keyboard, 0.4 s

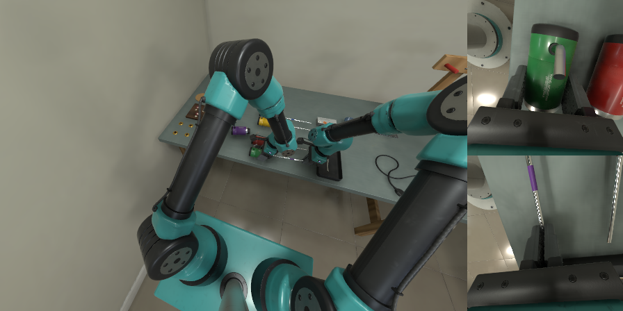R 363 653 414, -24 97 6, 27 0 96, 4. L 149 664 467, -34 94 4, 27 6 96, 49. Camera 1490, 0 82 57, 100 0 0

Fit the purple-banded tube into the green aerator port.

R> a7 f9 w2 i1 j3 x4 L> x14
